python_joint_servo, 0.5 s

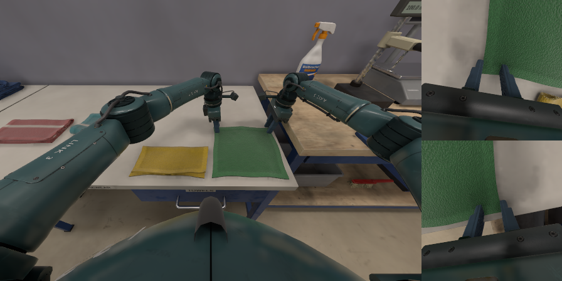R joints 78 36 -77 61 -94 87 -65, 592 -260 840, 1 15 -99, 100 -2 0, 31. L joints 84 -6 -88 33 -90 82 -53, 597 -28 838, -1 -14 -99, -100 3 0, 31. Torso joints 323. Base. Head 0 46. Camera 110 0 1252, 70 0 -72, 0 -100 0
right.servo_j([1.359, 0.625, -1.341, 1.061, -1.634, 1.511, -1.138])
right.gripper.move(0.031)
left.servo_j([1.460, -0.112, -1.527, 0.570, -1.562, 1.425, -0.928])
left.gripper.move(0.031)
torso.move(0.323)
base.move(0.000, 0.000, 0.000)
head.move(0.001, 0.798)

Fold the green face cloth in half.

left.gripper.move(0.030)
head.move(-0.001, 0.798)
